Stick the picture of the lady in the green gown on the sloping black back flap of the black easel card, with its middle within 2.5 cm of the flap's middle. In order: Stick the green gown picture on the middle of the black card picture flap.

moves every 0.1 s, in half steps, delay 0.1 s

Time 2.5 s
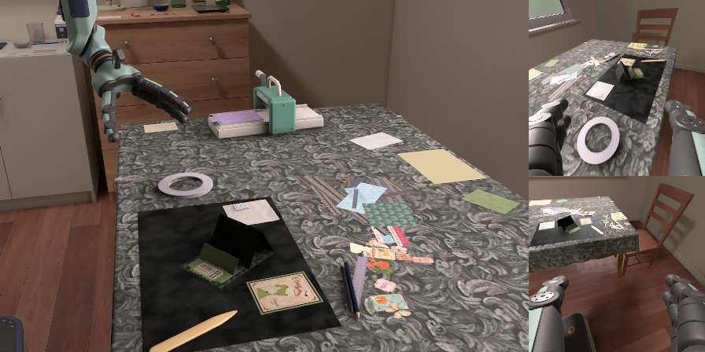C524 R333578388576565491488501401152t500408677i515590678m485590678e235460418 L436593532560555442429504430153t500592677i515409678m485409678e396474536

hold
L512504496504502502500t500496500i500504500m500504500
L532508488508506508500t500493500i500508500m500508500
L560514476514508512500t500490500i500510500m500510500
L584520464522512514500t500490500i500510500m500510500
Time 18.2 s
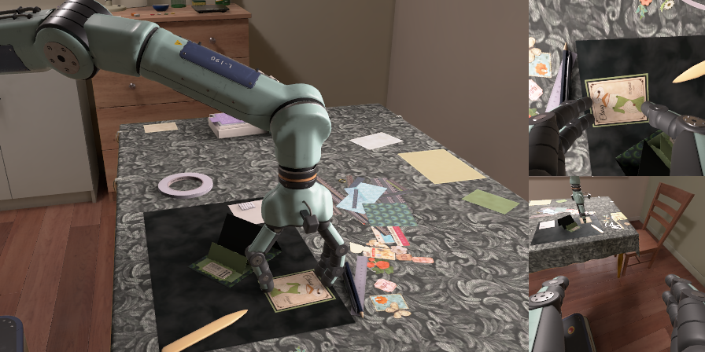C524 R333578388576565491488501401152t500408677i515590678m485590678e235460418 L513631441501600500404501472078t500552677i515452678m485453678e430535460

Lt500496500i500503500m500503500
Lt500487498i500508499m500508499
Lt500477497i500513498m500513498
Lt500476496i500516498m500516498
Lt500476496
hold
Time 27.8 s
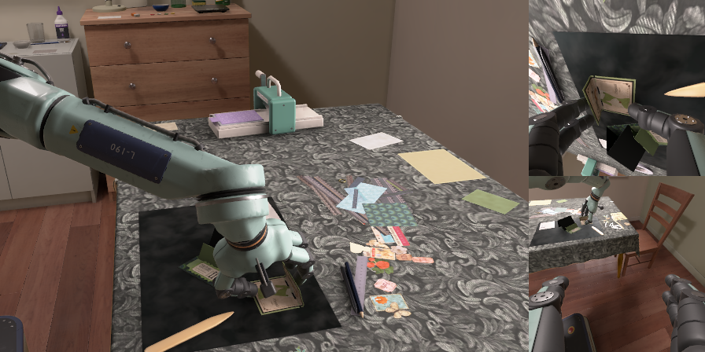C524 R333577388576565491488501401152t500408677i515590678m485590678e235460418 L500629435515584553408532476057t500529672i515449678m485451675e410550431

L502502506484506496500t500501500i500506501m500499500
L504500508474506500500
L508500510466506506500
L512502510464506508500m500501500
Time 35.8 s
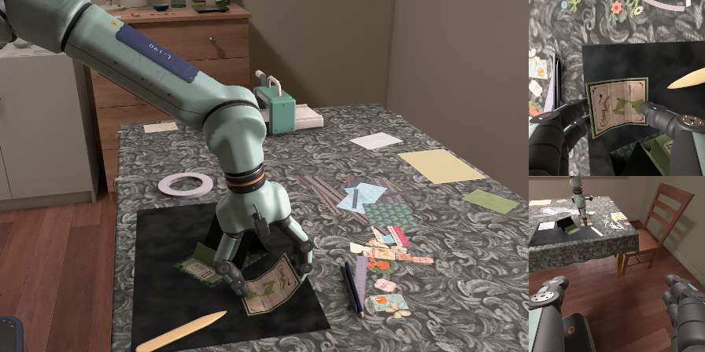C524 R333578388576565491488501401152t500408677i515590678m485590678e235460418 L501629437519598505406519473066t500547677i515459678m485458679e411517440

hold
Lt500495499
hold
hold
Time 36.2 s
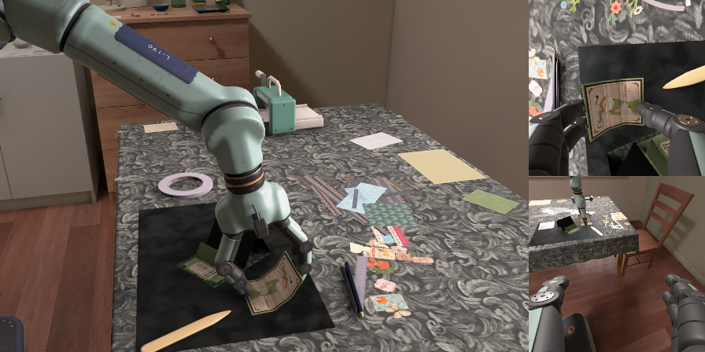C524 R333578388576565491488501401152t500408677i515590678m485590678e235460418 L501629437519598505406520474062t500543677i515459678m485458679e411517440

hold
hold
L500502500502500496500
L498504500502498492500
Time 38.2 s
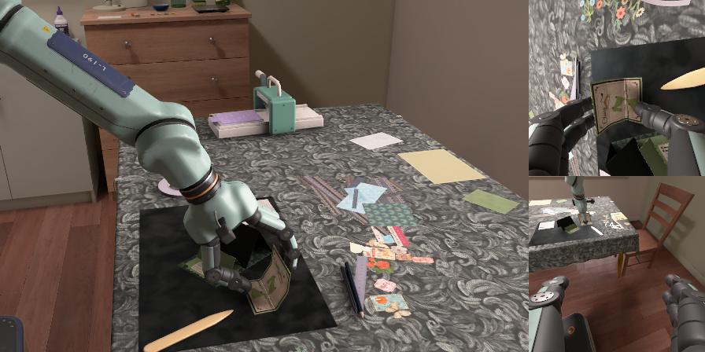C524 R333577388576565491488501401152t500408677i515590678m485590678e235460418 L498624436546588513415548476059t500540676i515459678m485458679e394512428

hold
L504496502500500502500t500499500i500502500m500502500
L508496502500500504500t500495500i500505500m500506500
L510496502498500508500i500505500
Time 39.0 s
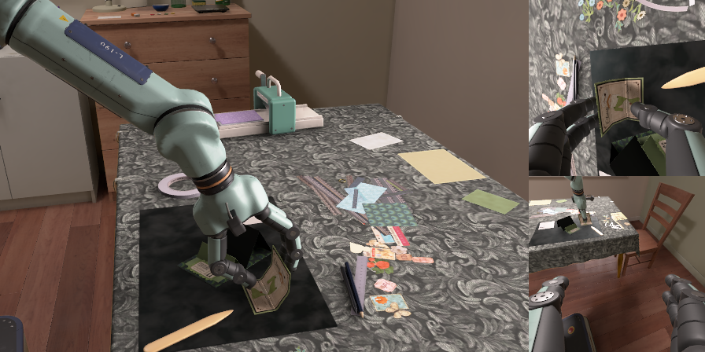C524 R333578388576565491488501401152t500408677i515590678m485590678e235460418 L500623436537592511411538475044t500533676i515466678m485466678e400511433

L504494502494500520500t500495500i500504500m500505500
L504492500494500520500t500495500i500505500m500505500
L504494498494500520500t500495500i500505500m500505500
L506494500494500520500t500495500i500504500m500505500
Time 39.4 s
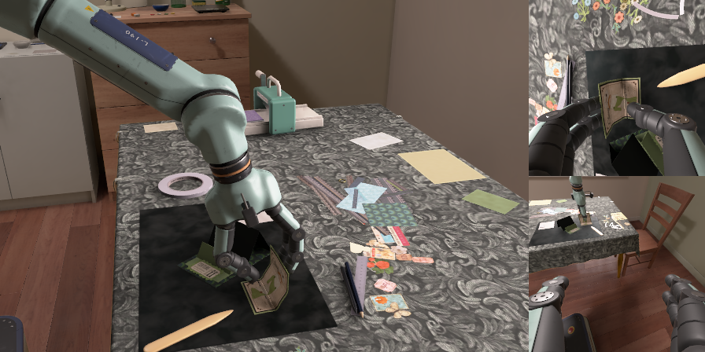C524 R333578388576565491488501401152t500408677i515590678m485590678e235460418 L500622436523597507407524473033t500526676i515471678m485472678e407512439

L506494500494500518500t500495500i500505500m500505500
L506496500496500516500t500496500i500505500m500505500
L504496500496500514500t500496500i500504500m500505500
L504498500496500510500t500496500i500505500m500506500
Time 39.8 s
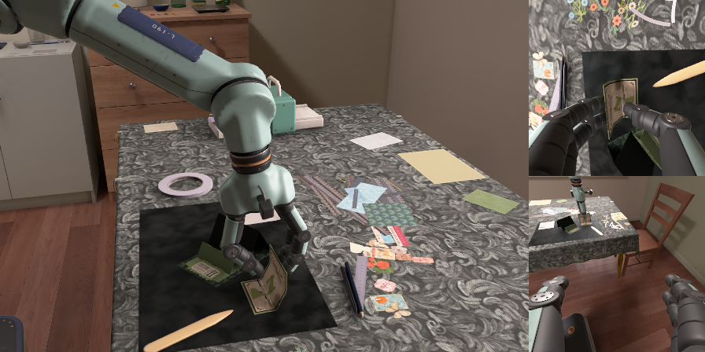C524 R333578388576565491488501401152t500408677i515590678m485590678e235460418 L501621435511599503404511473022t500521676i515476678m485477678e414516444

L506498502t500496500i500505500m500506500
L506500502498500502500t500496500i500505500m500506499
L506500502t500496500i500505500m500506499
L506500502t500496500i500505500m500506500
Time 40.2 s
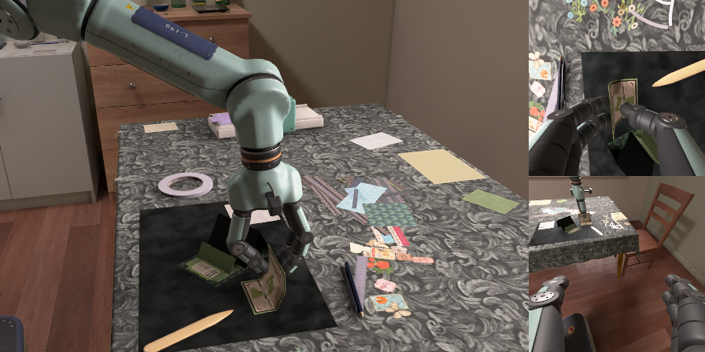C524 R333578388576565491488501401152t500408677i515590678m485590678e235460418 L502621436507600502404507473011t500516676i515482678m485483678e416518446

L506500502t500496500i500505500
L502500500t500496500i500505500m500505500
Lt500496500i500505500m500506500
Lt500497500i500505500
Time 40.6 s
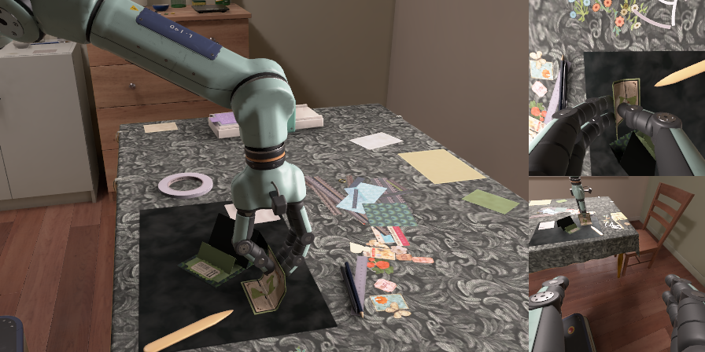C524 R333578388576565491488501401152t500408677i515590678m485590678e235460418 L503621436507600501404507473000t500511676i515488678m485489678e417518447

Lt500501500i500505500m500500499
Lt500497498i500502499m500503498
L500500500t500493497i500503498m500505498
Lt500490496i500505497m500507497
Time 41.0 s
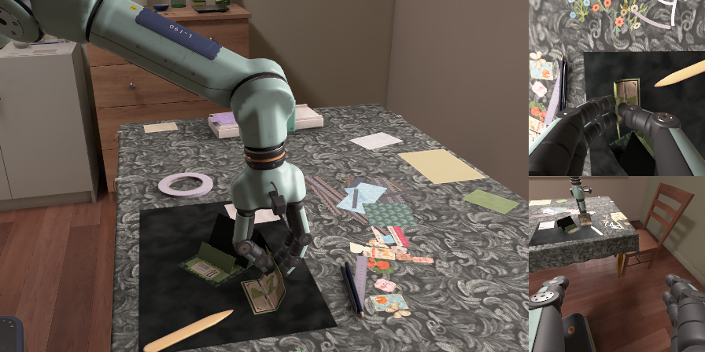C524 R333578388576565491488501401152t500408677i515590678m485590678e235460418 L503621436507600501404507473000t500511677i515490679m485490678e417518447

L494498498502500494500
L488496496504500488500m500507497
L482494494506500484500
L478494494506500480500
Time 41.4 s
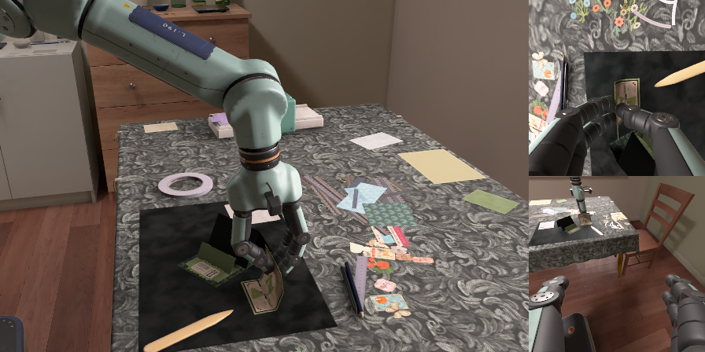C524 R333578388576565491488501401152t500408677i515590678m485590678e235460418 L502620436513599503405513473000t500509676i515490678m485490678e411514443

L480492494506500478500e444470460
L482486496506500482500
L488484498504500488500
L492484500504498492500
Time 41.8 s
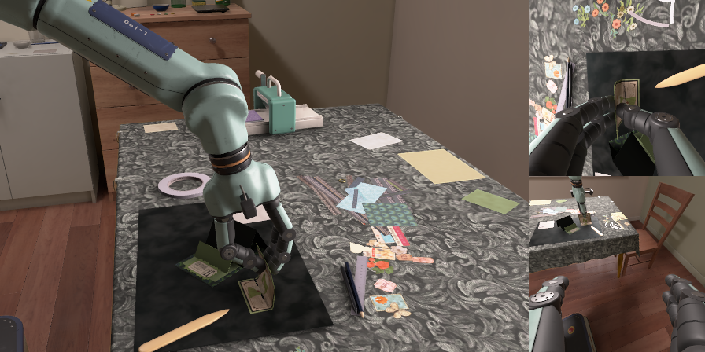C524 R333578388576565491488501401152t500408677i515590678m485590678e235460418 L498619434525597507407526474000t500509676i515490678m485490678e403509437

hold
hold
hold
hold
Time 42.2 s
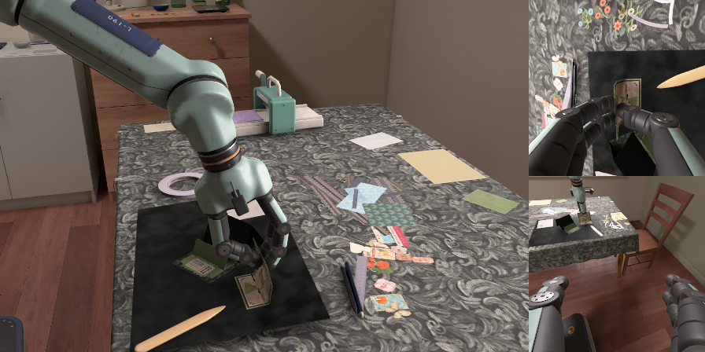C524 R333578388576565491488501401152t500408677i515590678m485590678e235460418 L498617434528595508408530473000t500509676i515490678m485490678e400508435

hold
L502502508488500498500t500491496i500507497m500509497
L502506518476500494500t500489495i500509496m500511496
L502504528470500492500t500488495
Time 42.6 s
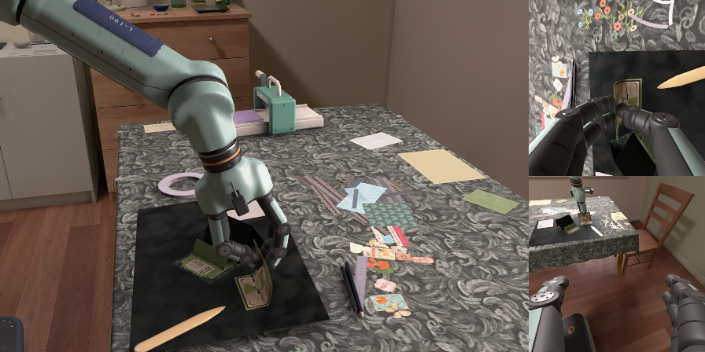C524 R333578388576565491488501401152t500408677i515590678m485590678e235460418 L498617435529596506408529473000t500509676i515490678m485490678e401506437

L500504524468500492500t500488494i500510496
L498500522468500492500
L496496522470500492500e539452618
L498494516480500494500e524470580
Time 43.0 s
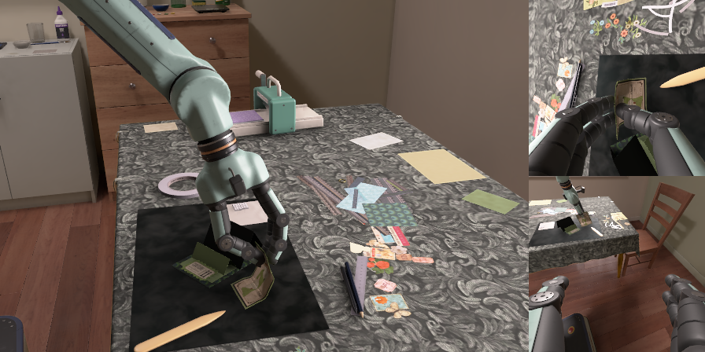C524 R334578388576565492488501401152t500408677i515590678m485590678e235460418 L498618440535592482410528465000t500509676i515490678m485491678e410492463

hold
hold
hold
L498490504498504506500
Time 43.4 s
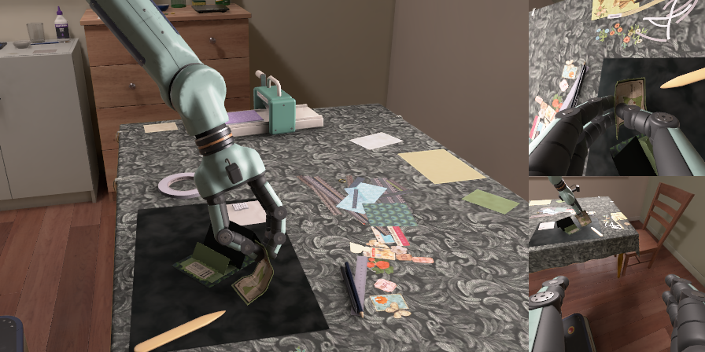C524 R333578388576565491488501401152t500408677i515590678m485590678e235460418 L498617441537590477411527464000t500509676i515490678m485491678e411490466

L496480506496506514500
L496476506496508520500
L494480504498508520500
L496488504500504514500
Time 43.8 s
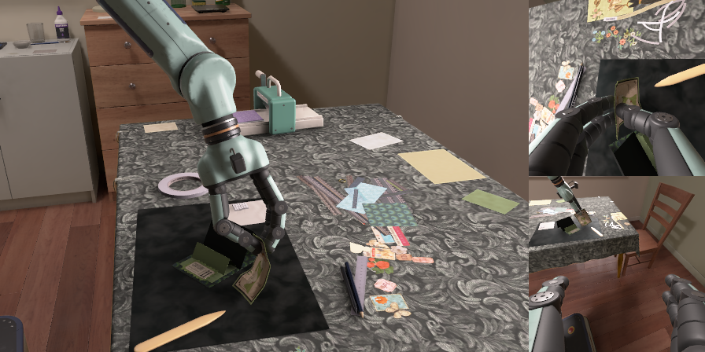C524 R333578388576565491488501401152t500408677i515590678m485590678e235460418 L497613442526593473407517467000t500509676i515490678m485491678e412491467

hold
hold
hold
L498492500498504508500
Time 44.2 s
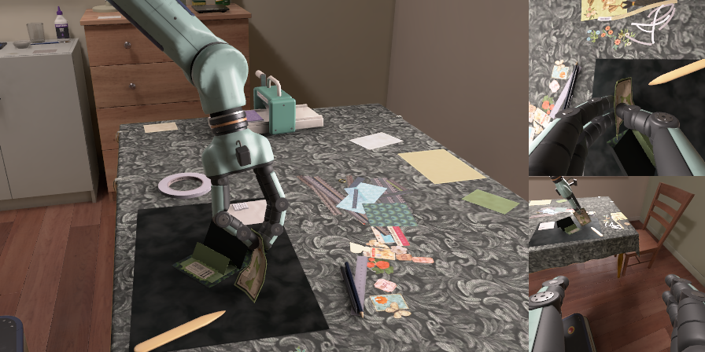C524 R333578388576565491488501401152t500408677i515590678m485590678e235460418 L496612442522594473406513468000t500509676i515490678m485491678e412491466

L496482500498506518500
L496478500502506522500
L494478496504506520500
L496478494504504516500
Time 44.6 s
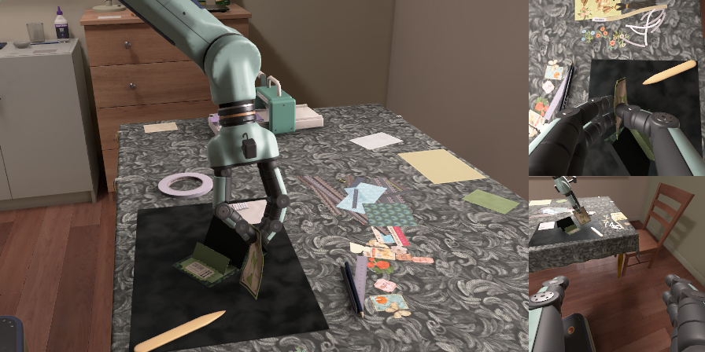C524 R334578388576565491488501401152t500408677i515590678m485590678e235460418 L495609442510596472404502472000t500509676i515490678m485491678e414494466

L500478496506502514500
L500486498
hold
hold
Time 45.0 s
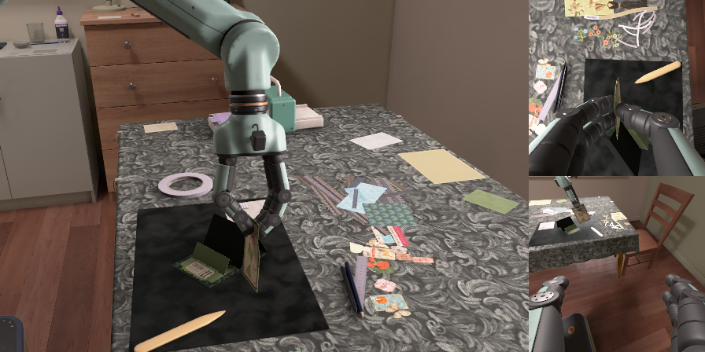C524 R334578388576565491488501401152t500408677i515590678m485590678e235460418 L495606441502597475404495473000t500509676i515490678m485491678e415496464

hold
L500492506502494502500
L500482514506486504500
L504478526510476506500
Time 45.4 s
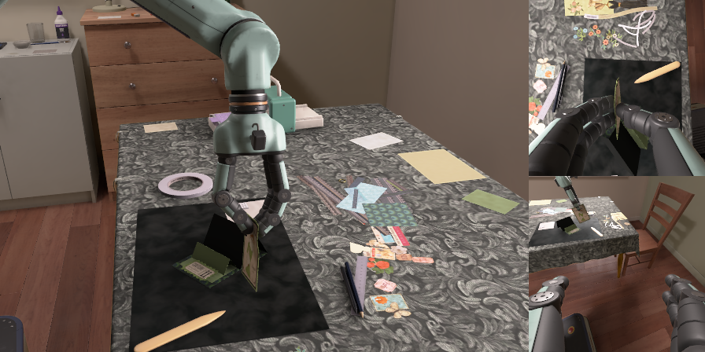C524 R334578388576565491488501401152t500408677i515590678m485590678e235460418 L495604442502597477405494470000t500509676i515490678m485491678e414496464

L506480534512470508500
L496486536514466510500
L480490536514464510500
L466496538514466510500
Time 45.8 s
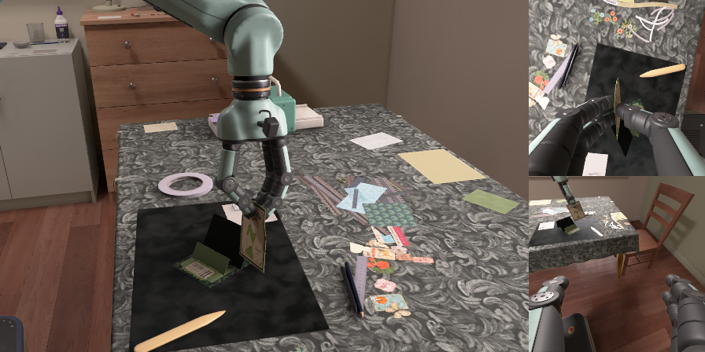C524 R334578388576565491488501401152t500408677i515590678m485590678e235460418 L495601449500599484413493452000t500509676i515490678m485491678e413496462

L458500546512470510500
L458506546510474508500e480488486
L462508544510478506500
L470512534508486506500
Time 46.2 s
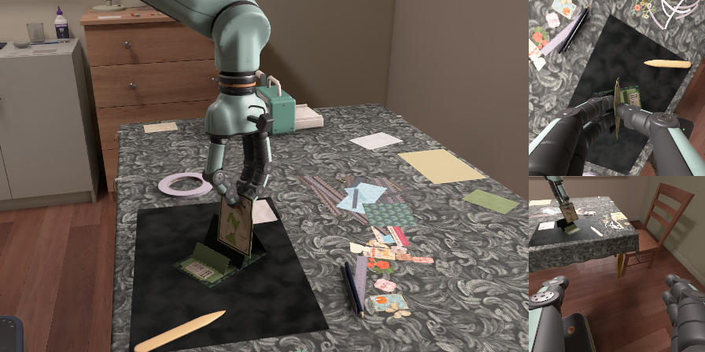C524 R334578388576565491488501401152t500408677i515590678m485590678e235460418 L486601459496600493428492431000t500509676i515490678m485491678e408492459

L480514526504490504500
L494520518498494506500
L504518512494500508500
L506512506
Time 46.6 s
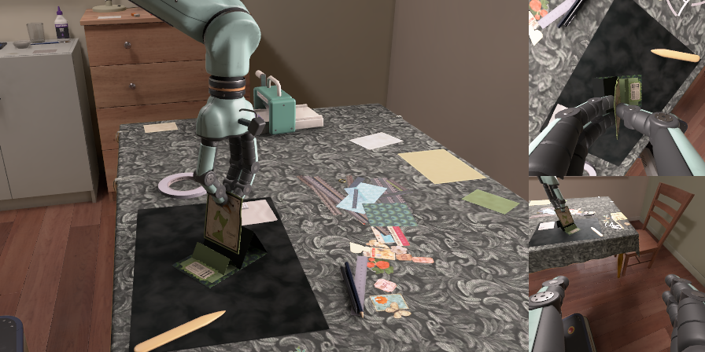C524 R333578388576565491488501401152t500408677i515590678m485590678e235460418 L482605464493600494433490426000t500509676i515490678m485491678e410494460

L502504502498500502500
hold
hold
L504512506494500504500
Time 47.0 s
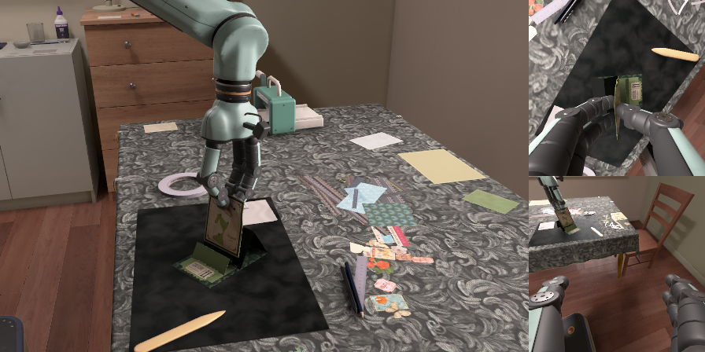C524 R333578388576565491488501401152t500408677i515590678m485590678e235460418 L483605465491599492433488427000t500509676i515490678m485491678e411494461

L508522510490502510500
L510524514486502512500
L512522514486500514500
L512516514486500514500
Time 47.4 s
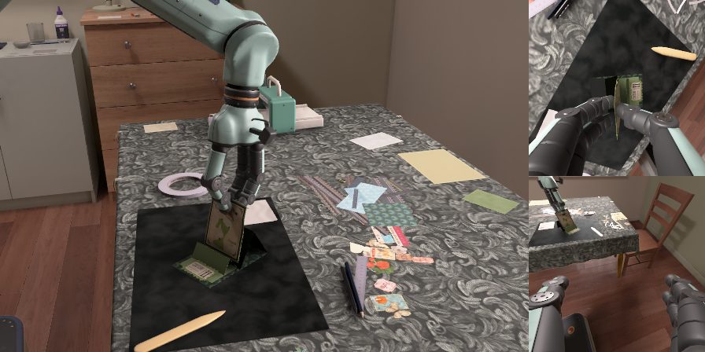C524 R334578388576565491488501401152t500408677i515590678m485590678e235460418 L484610467484598485434478428000t500509676i515490678m485491678e419501467

L512514512486500512500
L512512514486500512500
L510508514486500512500
L510506510488500510500
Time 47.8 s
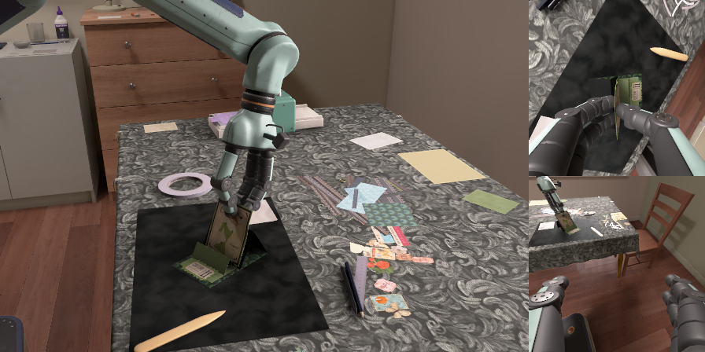C524 R333578388576565491488501401152t500408677i515590678m485590678e235460418 L486612469475594475436465431000t500509676i515490678m485491678e427508474

L508504506490500506500
L502502504t500489495m500511495
L500500502
L500500500500498500500
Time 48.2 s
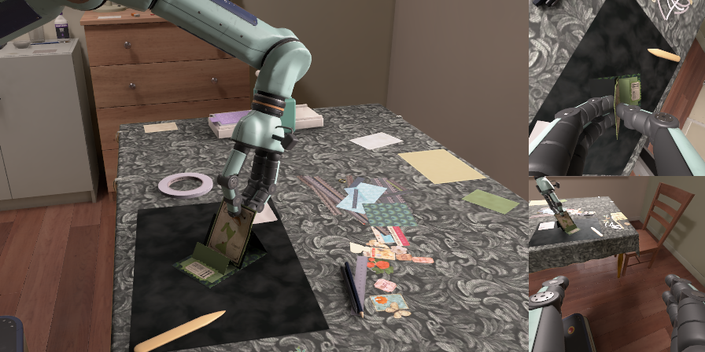C524 R334578388576565491488501401152t500408677i515590678m485590678e235460418 L488613470471591470438458434000t500509676i515490678m485491678e429511477

L500500500
hold
Lt500492496i500507497m500508496
L498500498504502496500t500497499i500503499m500503499
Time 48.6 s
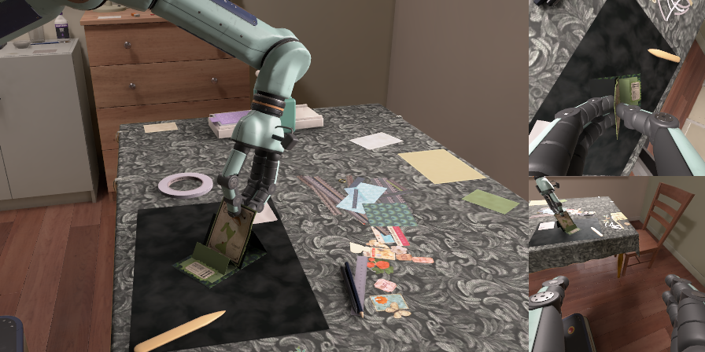C524 R333578388576565491488501401152t500408677i515590678m485590678e235460418 L488613470471591470438458433000t500509676i515490678m485491678e429511477

L498500498510502492500t500501500i500499500m500499500
L496500494516500488500
L494500494520500482500t500501500i500499500m500499500
L492500492522500480500t500501500i500499500m500499500
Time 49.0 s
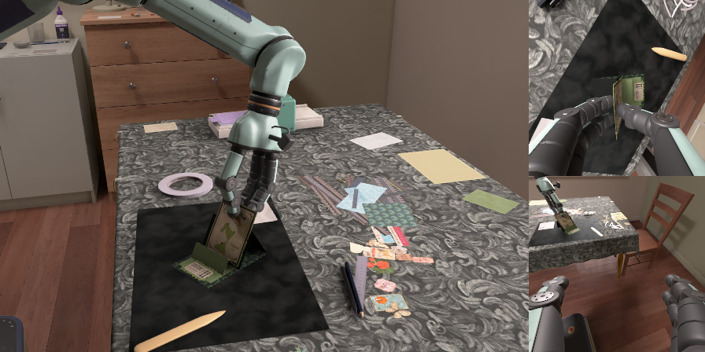C524 R333578388576565491488501401152t500408677i515590678m485590678e235460418 L487613470477595478435468430000t500510676i515489678m485490678e424506471

L492500492524500478500t500503500i500497500m500497500
L494502492524500478500t500508500i500493500m500492500
L494504492524500478500t500512500i500491500m500487500
L494504494522500480500t500510500i500491500m500486499
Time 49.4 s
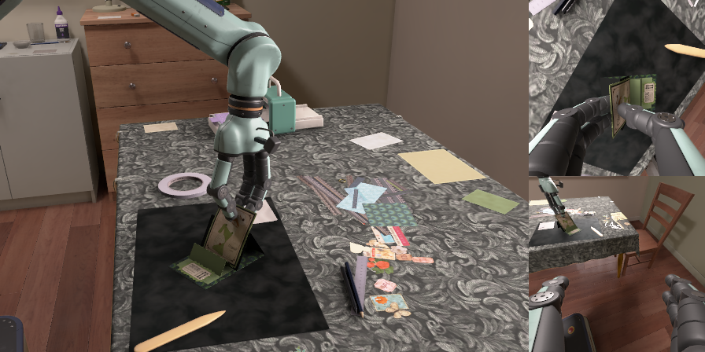C524 R333578388576565491488501401152t500408677i515590678m485590678e235460418 L486614469493600494432491427009t500516676i515484678m485485678e414499460

L494502494518500482500m500488499e460494446
L496502498512500490500
Lm500496500
Lm500499501
